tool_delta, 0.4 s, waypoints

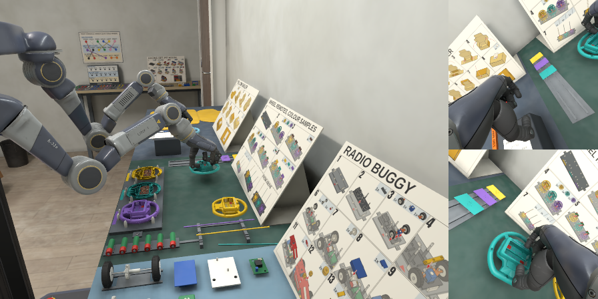R -71 424 985, 2 100 1, 95 -3 31, 22, tips 17 21 107, 17 71 108, 6 45 63, -10 42 56, -22 41 51. L -197 350 1229, 0 100 0, -99 0 -16, 24, tips 16 -20 106, 16 -74 108, 6 -44 74, -10 -40 66, -22 -39 60. Base. Camera 473, -1 34 94, 100 2 0

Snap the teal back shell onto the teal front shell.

R453411490501499511485t501510497i501490497m500500500r500501499l500501499 L500500500t500500500i500500500m500500500r500500499l500500500 B500500500
